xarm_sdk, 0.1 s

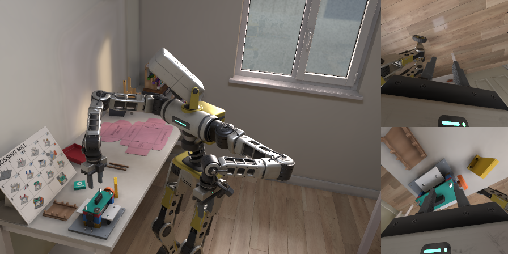R 487 -150 150, 1 0 -100, -98 -19 -1, 44. L 331 370 229, 0 -2 -100, 100 0 0, 40. Base. Camera 1121 989 1072, -66 -61 -44, -70 72 6
right.set_servo_cartesian([487.0, -150.3, 150.5, -179.7, -0.2, -79.0])
right.set_gripper_position(337)
left.set_servo_cartesian([330.6, 370.0, 228.8, -179.9, 0.9, 90.1])
left.set_gripper_position(312)
base.move(0.0, 0.0, 0.0)

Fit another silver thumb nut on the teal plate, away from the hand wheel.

right.set_servo_cartesian([460.4, -195.9, 142.5, -180.0, 0.2, -73.0])
left.set_servo_cartesian([330.6, 369.7, 229.0, -179.9, 0.9, 90.1])
base.move(0.0, 0.1, 0.0)
